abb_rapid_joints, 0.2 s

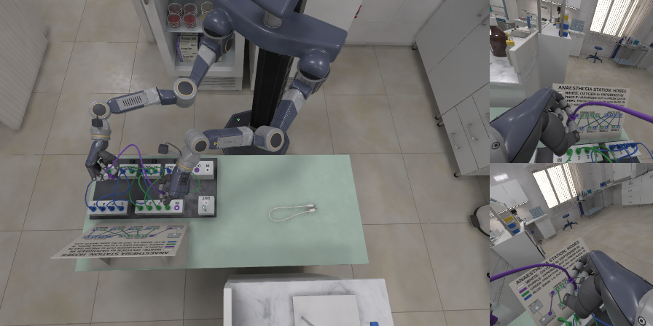R joints 0 90 72 35 -17 -69 1, 789 -242 1081, 30 78 -55, 94 -35 0, 3, tips 17 33 106, 19 58 108, 6 45 63, -10 43 55, -22 42 50. L joints -9 83 -43 45 17 -68 96, 757 -62 1079, 44 -57 -69, -77 -64 3, 3, tips 18 -33 107, 18 -57 109, 7 -45 63, -10 -43 56, -22 -41 51. Torso joints 511. Base. Camera 831 268 1963, -33 -13 -93, -46 89 4
T_ROB_R: MoveAbsJ [0.1,89.9,71.6,35.2,-17.2,-69.5,1.5], vmax, fine, tool0;
T_ROB_R: g_MoveTo 3.0;
T_ROB_R: Set_thumb [17.5,33.4,106.5];
T_ROB_R: Set_index [18.8,57.9,107.9];
T_ROB_R: Set_middle [6.4,44.9,62.8];
T_ROB_R: Set_ring [-10.1,42.8,55.5];
T_ROB_R: Set_little [-22.1,42.1,50.3];
T_ROB_L: MoveAbsJ [-8.8,82.7,-43.2,44.9,17.1,-68.3,96.5], vmax, fine, tool0;
T_ROB_L: g_MoveTo 3.2;
T_ROB_L: Set_thumb [17.6,-33.0,107.0];
T_ROB_L: Set_index [18.3,-57.3,108.8];
T_ROB_L: Set_middle [6.6,-45.1,63.1];
T_ROB_L: Set_ring [-10.0,-42.8,55.8];
T_ROB_L: Set_little [-21.7,-41.5,51.2];
Set_torso [510.8];
Set_base [0.0,0.0,0.0];

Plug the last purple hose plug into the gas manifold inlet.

T_ROB_R: MoveAbsJ [0.0,89.8,71.6,35.3,-17.1,-69.4,1.4], vmax, fine, tool0;
T_ROB_R: g_MoveTo 0.0;
T_ROB_R: Set_thumb [18.4,39.4,103.5];
T_ROB_R: Set_index [19.6,49.1,103.0];
T_ROB_R: Set_middle [6.2,44.1,63.2];
T_ROB_R: Set_ring [-10.7,42.3,55.9];
T_ROB_R: Set_little [-21.7,42.1,50.2];
T_ROB_L: MoveAbsJ [-8.7,81.8,-43.3,45.4,16.7,-68.0,96.8], vmax, fine, tool0;
T_ROB_L: g_MoveTo 0.0;
T_ROB_L: Set_thumb [18.7,-50.9,96.0];
T_ROB_L: Set_index [22.5,-39.3,96.6];
T_ROB_L: Set_middle [6.6,-45.0,63.4];
T_ROB_L: Set_ring [-10.5,-42.4,56.1];
T_ROB_L: Set_little [-21.4,-41.4,51.2];
Set_base [-0.1,0.1,0.0];
